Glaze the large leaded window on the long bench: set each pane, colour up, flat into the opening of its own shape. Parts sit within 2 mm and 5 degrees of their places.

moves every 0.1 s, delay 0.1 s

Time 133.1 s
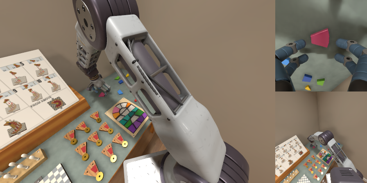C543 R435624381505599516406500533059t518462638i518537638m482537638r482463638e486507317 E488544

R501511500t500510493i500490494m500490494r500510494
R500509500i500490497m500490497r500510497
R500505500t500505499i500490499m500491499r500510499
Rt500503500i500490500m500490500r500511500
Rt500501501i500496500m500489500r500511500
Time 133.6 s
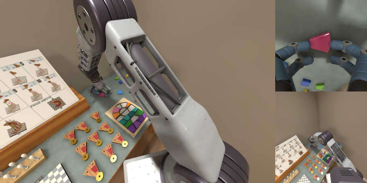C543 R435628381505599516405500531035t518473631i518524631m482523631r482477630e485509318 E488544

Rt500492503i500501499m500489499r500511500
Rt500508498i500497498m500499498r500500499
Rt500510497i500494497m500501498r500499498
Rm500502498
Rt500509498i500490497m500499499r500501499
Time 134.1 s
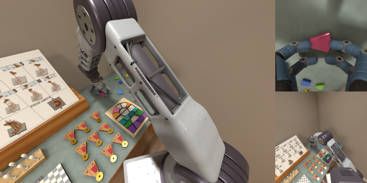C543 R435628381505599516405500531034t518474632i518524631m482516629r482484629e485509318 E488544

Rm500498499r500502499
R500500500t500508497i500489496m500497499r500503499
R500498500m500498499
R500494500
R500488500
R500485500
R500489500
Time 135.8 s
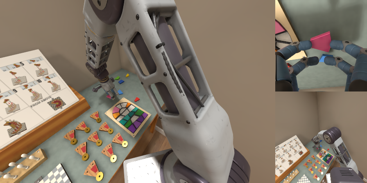C543 R461619366513599511438499578033t518475632i518525632m482513628r482487628e497494310 E488544

R553504466499537500500
R542506473500529500500
R528507482500520500500t500507497i500488495
R514505491499510499500
hold
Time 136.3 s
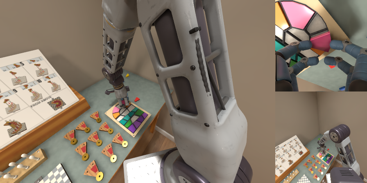C543 R483622352516599503486500599033t518475633i518524631m482513628r482487628e508485305 E488544

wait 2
R500500500
hold
R500502500
R500504501
R500505501
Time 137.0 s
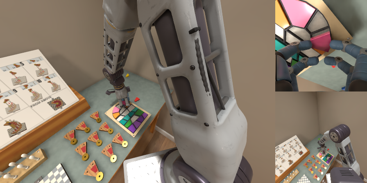C543 R483623352516599502486500599033t518475633i518524631m482513628r482487628e508486306 E488544

R500506500
R500506500
R500506500
R500505500
R500504500
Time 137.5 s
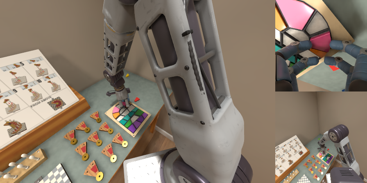C543 R483626352516599502486500599033t518475633i518524631m482513628r482487628e507487307 E488544

hold
hold
R500500500t500505498i500491496
R500499500t500502499i500497499
R500498500t500499500i500501500
R500496500m500501500r500499500
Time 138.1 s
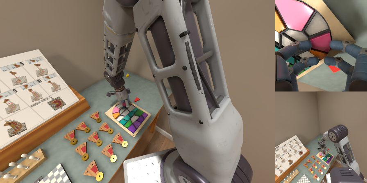C543 R483626352516599502486500599033t518475633i518524632m482513628r482487628e506488308 E488544

R499491500t500498500i500502500m500502500r500498500
R499487502500499500500t500498499i500503500m500507501r500493501
R500483513500495500500t500496499i500506499m500511502r500488502
R500480529500490500500t500495498i500508502m500514502r500485502
R500482546500485500500t500496499i500506502m500512502
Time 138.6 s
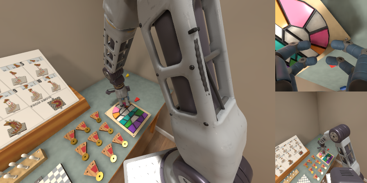C543 R483621354516599503483500599039t518473632i518527631m482519628r482482629e509486306 E488544

R499487559500480500500i500503500r500493501
R498493565500478500500i500500498
R498496566501477500500i500498498
R498499566501477500500t500501500r500499500
R498501566501478499500
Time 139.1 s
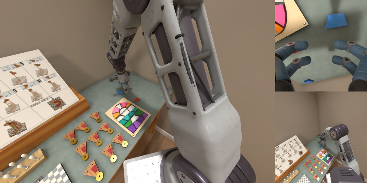C543 R482615384514599508450500586048t518468631i518532631m482530630r482470631e510492317 E488544

R498503566501478500500
R498503565501477500500
R497505565501477500500
R496509564501478500500
R497512560501479500500
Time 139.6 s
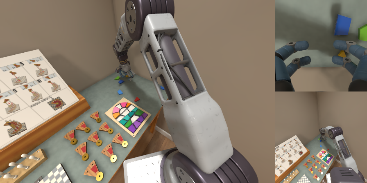C543 R481616419510599513419501559046t518469631i518531631m482531630r482470631e509510336 E488544

R498515555501480500500
R498518543501485501500
R498520531501489501500
R499512516502494500500
R500506506
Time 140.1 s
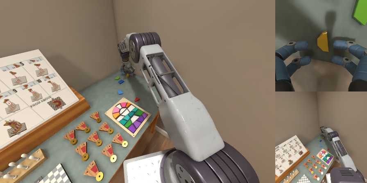C543 R480624445505599515405500531046t518469631i518531631m482531630r482470631e509535351 E488544

hold
hold
R500502499t500503500i500498500m500498500r500502500
R499505499500499500500t500507500i500494500m500495500r500505500
R499506499t500510500i500491500m500492500r500509500
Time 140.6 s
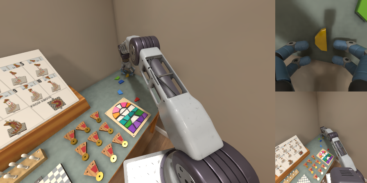C543 R480625447505598517404500530045t518470631i518531631m482530630r482470631e509537352 E488544

R500505500t500511500i500489500m500489500r500511500
R501503500t500508500i500488500m500488500r500512500
Rt500506500i500488500m500488500r500512500
Rt500505500i500494500m500495500r500505500
Rt500493499i500500499m500495500r500505500
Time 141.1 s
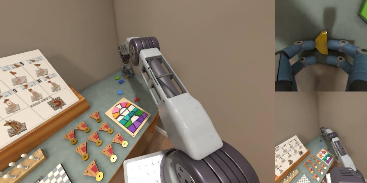C543 R479627446505598517404500529020t518482631i518518632m482516631r482484631e509537352 E488544

Rt500497498i500495497m500499499r500501499
Rt500499497i500492495m500496497r500504497
Rt500506498i500490496m500494497r500507497
Rm500493497r500507497
R499497500i500491497m500495499
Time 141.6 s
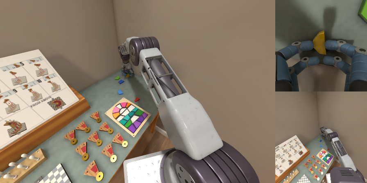C543 R480627446505598517404500529019t518479630i518514630m482511628r482490629e509537352 E488544

R499494500
R500488500t500506497
R501485500
R500489500
hold
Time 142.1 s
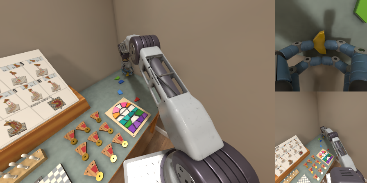C543 R479623446505598517404500529019t518480631i518514631m482507628r482493628e509535351 E488544

hold
hold
R502497491500509500500
R503495479500520500500
R504493466500532500500
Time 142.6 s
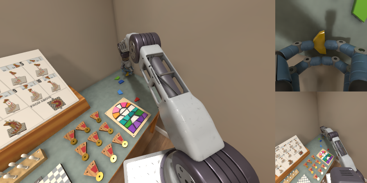C543 R480621444507598517407500537019t518480631i518514631m482507628r482493628e509533350 E488544

R505496457499540500500
R504496452499544500500
R504497451499545500500
R503498450499546500500
R502498450499546499500
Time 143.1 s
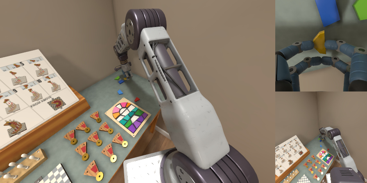C543 R482619420515599508457500590019t518480631i518514631m482507628r482493628e508516340 E488544

R501499450499546499500
R500499450499545500500
R499500450499545500500
R498500451499545500500
R497500451500546500500
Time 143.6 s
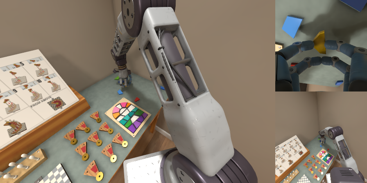C543 R482619393516599493538500592019t518480631i518514631m482507628r482493628e508504330 E488544

R496499451500546499500
R496500452499545500500
R495500453499545500500
R495500454499545500500
R494501455499545500500
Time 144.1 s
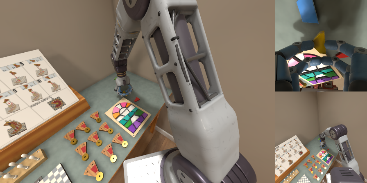C543 R479619364504599484597500526019t518480631i518514631m482507628r482493628e511491317 E488544

R494502456500545500500
R494502457500545500500
R495503460499543500500
R496504465499539500500
R497504473500530500500
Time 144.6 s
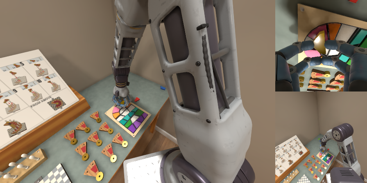C543 R476621342491599485586500449019t518480631i518514631m482507628r482493628e513484305 E488544

R498504481500521500500
R499503490499512500500
hold
R500500500
hold
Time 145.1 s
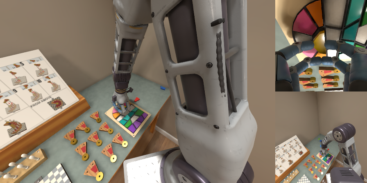C543 R475622337488598487574500432019t518480631i518514631m482507628r482493628e513482303 E488544

hold
R500502501500499500500
R499504501
R499505500
R500506500
R501506500
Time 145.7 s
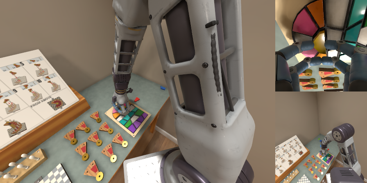C543 R475624337488598487574500433019t518480631i518514631m482507628r482493628e513483304 E488544

R500506500
R500505500
R500504500
hold
hold
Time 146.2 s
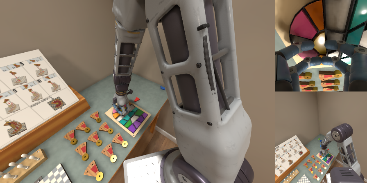C543 R475626337488598487574500433019t518480631i518515632m482507628r482493628e511484306 E488544

hold
Rt500503499i500495497m500499500r500501500
R500499500t500500499i500499500m500499500r500501500
R500497500t500499500i500501500m500501500r500499500
R500495500
R500492500t500499500i500502500m500502500r500498500
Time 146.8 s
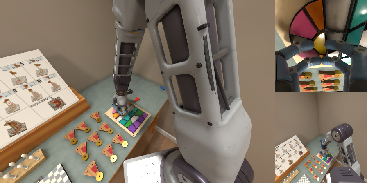C543 R475626337488598487574500433019t518480631i518515632m482507628r482493628e512484305 E488544

R499487502500498500500t500497500i500505499m500510501r500490501
R498480510500490500500t500495500i500508499m500514502r500486502
R496476521500481500500t500492501i500510499m500516502r500484502
R494480534500469500500t500491501i500511499m500514501r500485501
R492488544500459500500t500490504i500511501m500513502r500486502
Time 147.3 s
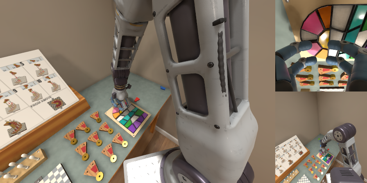C543 R475618342490598486583500444032t518474631i518522631m482520630r482481630e514482303 E488544

R492496550500454500500t500494503
R492502551500453500500t500498501
R492510552500454500500t500501498r500498501
R492516551500456500500
R494522541501465501500
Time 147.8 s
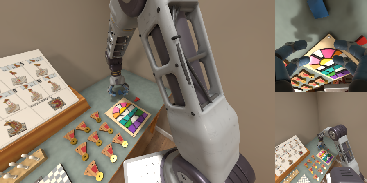C543 R471617370506598483595500530050t518466633i518533632m482532632r482467632e505497321 E488544

R496525528501476501500
R498517514501487500500
hold
hold
hold
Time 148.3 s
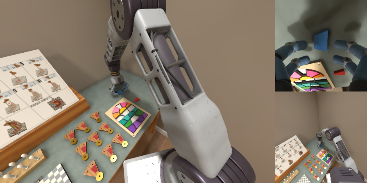C543 R469625381510598486582500558050t518467632i518533632m482532632r482467632e502504327 E488544

R500504499500501500500t500502499i500498499m500499499r500502499
R500507499500502500500t500506499i500495499m500495499r500505499
R500508499t500509499i500492499m500492499r500509499
R500506499t500510499i500489499m500489499r500511499
Rt500509500i500488500m500488500r500511500
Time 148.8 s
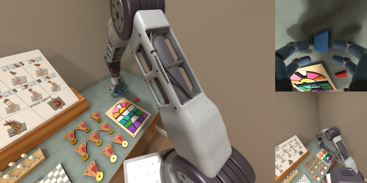C543 R469627380510598486583500556038t518473631i518527631m482527631r482473631e502505328 E488544

Rt500509500i500488500m500488500r500511500
Rt500508500i500489500m500489500r500511500
Rt500495499i500500499m500495499r500506499
Rm500495499r500505499
Rt500500497i500495496m500498498r500502498
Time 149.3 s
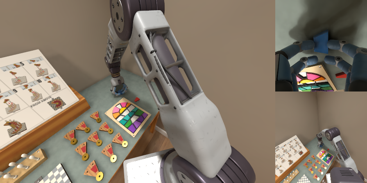C543 R469627380510599486583500556024t518480632i518519632m482513631r482486631e502505328 E488544

Rt500506498i500490497m500494497r500506497
Rt500507498i500490497m500494497r500506497
R500497500t500503500i500500501m500501501r500499501
R500494500t500505499i500497499m500501501r500500501
R500488500t500507498i500494497m500498500r500502500
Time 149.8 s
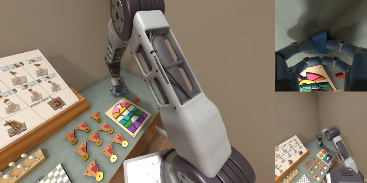C543 R469627380510598486583500556023t518478631i518517631m482508628r482492628e502505327 E488544

R500485501t500507498i500493497m500495498r500506498
R500489500i500494498
Rt500502501i500500502m500504502r500497502
R500500500i500503502m500504502
Rt500501501i500500501m500500501r500499500
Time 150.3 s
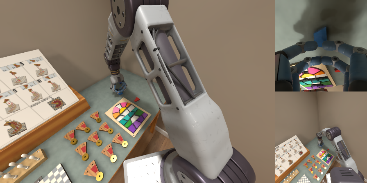C543 R469622380510598486583500556008t518487629i518511629m482508629r482492629e503503326 E488544

R500498500t500499501i500503501m500506501r500494501
R500491500t500495501i500506501m500509501r500491501
R500486500t500491501i500510501m500512501r500488501
R500489500t500489500i500512500m500512500r500487500
R500495500t500489500i500512500m500512500r500488500
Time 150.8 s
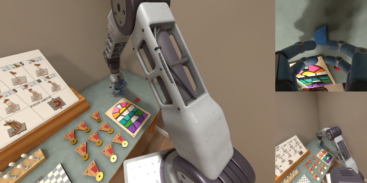C543 R469618380510599486583500556022t518480631i518518631m482518631r482482631e504501324 E488544

R500497500t500489501i500512500m500512500r500488500
Rt500489505i500512505m500512505r500488505
R500499500t500489510i500512510m500512510r500488510
Rt500493508i500509509m500509509r500491509
hold
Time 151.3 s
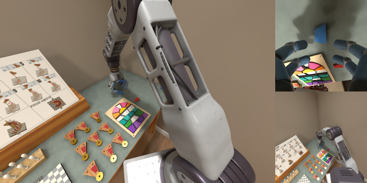C543 R469617380510598486583500556058t518463638i518537637m482537637r482463638e504501324 E488544

hold
Rt500499501
Rt500499500
hold
hold
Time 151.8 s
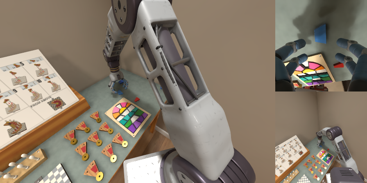C543 R469617380510598486583500556063t519461641i518540640m482540640r482460641e504501324 E488544

hold
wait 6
R500503500500503500500t500503497i500497497m500497497r500503497
R500507500500507500500t500505493i500495493m500495493r500505493
R499516500500508500500i500495493m500495493
R499522499500506500500i500497495m500497495r500503495
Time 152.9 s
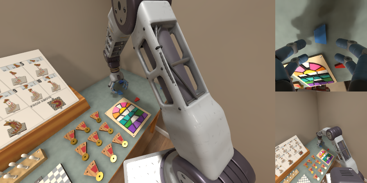C543 R469619380509598485585500552057t518463638i518537638m482537638r482463638e504501325 E488544

R499517499500504500500t500501501i500498500m500498500r500501500
Rt500502503i500495499m500495499r500506499
R500500500t500500501i500500499m500500499r500500499
Ri500499499m500499499r500501499
R500501500t500499498i500502499m500502499r500498499
